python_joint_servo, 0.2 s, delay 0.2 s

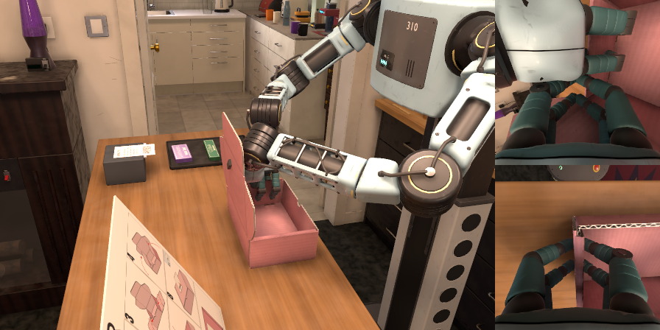R joints 45 23 -70 96 51 -91 -25, 405 -50 33, 0 6 -100, 0 100 6, 3, tips 18 -10 127, 19 9 127, -19 9 127, -19 -10 127. L joints 41 26 -56 87 83 -61 -52, 466 -42 102, -1 -73 -68, 0 68 -73, 0, tips 18 3 129, 19 -6 131, -19 -6 131, -19 3 129. Torso joints 814. Base. Camera 660 804 570, -21 -87 -45, -97 23 1
right.servo_j([0.779, 0.401, -1.219, 1.679, 0.882, -1.583, -0.441])
right.gripper.move(0.003)
right.move_thumb(0.018, -0.010, 0.127)
right.move_index(0.019, 0.009, 0.127)
right.move_middle(-0.019, 0.009, 0.127)
right.move_ring(-0.019, -0.010, 0.127)
left.servo_j([0.710, 0.450, -0.972, 1.521, 1.447, -1.066, -0.912])
left.gripper.move(0.000)
left.move_thumb(0.018, 0.003, 0.129)
left.move_index(0.019, -0.006, 0.131)
left.move_middle(-0.019, -0.006, 0.131)
left.move_ring(-0.019, 0.003, 0.129)
torso.move(0.814)
base.move(0.000, 0.000, 0.000)

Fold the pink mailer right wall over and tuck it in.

right.servo_j([0.777, 0.394, -1.221, 1.657, 0.883, -1.571, -0.454])
right.gripper.move(0.000)
right.move_thumb(0.018, 0.004, 0.120)
right.move_index(0.019, -0.016, 0.111)
right.move_middle(-0.019, -0.015, 0.112)
right.move_ring(-0.019, 0.016, 0.111)
left.servo_j([0.677, 0.405, -0.978, 1.429, 1.449, -1.015, -0.992])
left.move_thumb(0.018, 0.006, 0.130)
left.move_index(0.019, -0.003, 0.129)
left.move_middle(-0.019, -0.003, 0.130)
left.move_ring(-0.019, 0.004, 0.129)
